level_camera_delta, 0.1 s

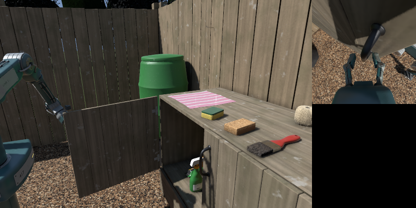R -510 469 1081, 65 68 -33, -45 1 -89, 40. Base. Camera 1205, -1 30 96, 100 4 0

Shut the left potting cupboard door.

R504500497500500500500 B500500500
